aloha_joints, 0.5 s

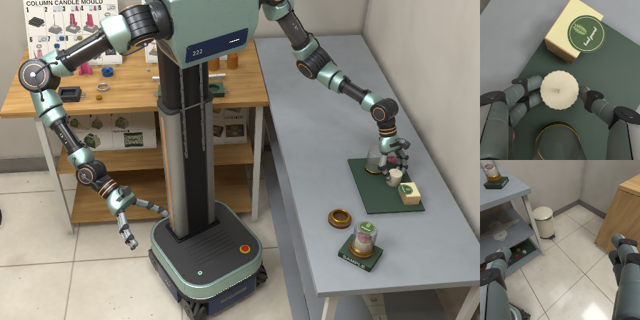R joints -48 63 101 16 15 120, 393 -417 952, 80 34 -50, 41 -91 2, 126, tips 0 -75 146, 12 74 147, -12 74 147. L joints 14 27 68 30 -60 80, 574 447 874, 42 1 -91, 2 -100 0, 43, tips 0 30 145, 12 -30 147, -12 -29 147. Torso joints 865. Base. Camera 1415 -812 2140, -62 44 -65, 57 82 1
[0.245, 0.463, 1.194, 0.522, -1.044, 1.401, 0.34, 0.000, 0.030, 0.145, 0.012, -0.030, 0.147, -0.012, -0.029, 0.147, -0.830, 1.097, 1.758, 0.275, 0.256, 2.101, 1.00, 0.000, -0.075, 0.146, 0.012, 0.074, 0.147, -0.012, 0.074, 0.147, 0.865, 0.000, 0.000, 0.000]

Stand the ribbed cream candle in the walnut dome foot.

[0.230, 0.477, 1.281, 0.520, -1.108, 1.434, 0.21, 0.000, 0.019, 0.142, 0.012, -0.021, 0.145, -0.012, -0.021, 0.144, -0.830, 1.097, 1.758, 0.276, 0.257, 2.100, 1.00, 0.000, -0.075, 0.146, 0.012, 0.074, 0.147, -0.012, 0.074, 0.147, 0.865, 0.000, 0.000, 0.000]
